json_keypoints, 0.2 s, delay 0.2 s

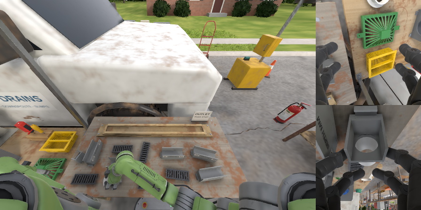R 238 282 920, -12 52 -85, -98 -22 0, 51, tips 18 -36 147, 18 31 147, -18 14 144, -18 -14 144. L 237 638 1031, 15 42 -89, 5 90 43, 95, tips 18 56 146, 18 -56 147, -18 -56 147, -18 56 147. Base. Head 0 45. Camera 113 3 1657, 71 0 -71, 0 -100 0
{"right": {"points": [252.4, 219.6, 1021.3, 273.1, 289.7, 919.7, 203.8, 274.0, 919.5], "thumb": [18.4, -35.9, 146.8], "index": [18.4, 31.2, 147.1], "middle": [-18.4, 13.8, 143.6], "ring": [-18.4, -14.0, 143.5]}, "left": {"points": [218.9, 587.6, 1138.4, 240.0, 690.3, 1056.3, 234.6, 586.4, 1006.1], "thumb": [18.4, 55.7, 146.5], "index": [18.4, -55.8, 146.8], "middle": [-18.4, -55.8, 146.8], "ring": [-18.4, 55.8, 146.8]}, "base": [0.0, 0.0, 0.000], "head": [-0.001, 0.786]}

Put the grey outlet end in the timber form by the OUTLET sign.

{"right": {"points": [256.8, 202.5, 1074.6, 275.1, 269.4, 972.8, 219.7, 261.9, 973.2], "thumb": [18.4, -21.3, 143.8], "index": [18.4, 11.2, 142.2], "middle": [-18.4, 10.5, 142.2], "ring": [-18.4, -10.7, 142.2]}, "left": {"points": [218.8, 587.5, 1138.3, 239.9, 690.3, 1056.3, 234.5, 586.4, 1006.1], "thumb": [18.4, 55.8, 146.4], "index": [18.4, -56.1, 146.8], "middle": [-18.4, -56.1, 146.8], "ring": [-18.4, 56.1, 146.8]}, "base": [-0.2, 0.0, 0.000], "head": [0.001, 0.785]}
